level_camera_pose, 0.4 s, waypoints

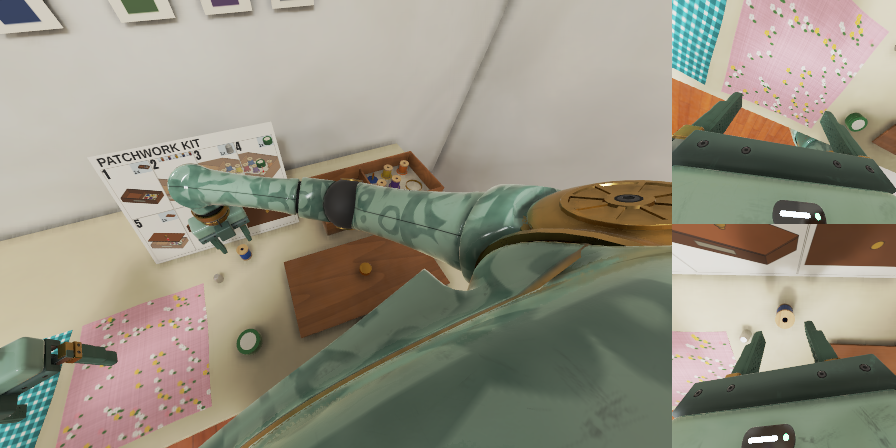R -263 506 302, 1 100 1, 82 -1 57, 56. L -427 433 -1, 0 100 0, 81 0 59, 110. Base. Head -36 54. Camera 592, 0 81 58, 100 0 0
R434627326501600501582499557056 L393608250500600500581500559110 B500500500 E500500

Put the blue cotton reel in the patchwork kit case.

R434639327500600501582499557056
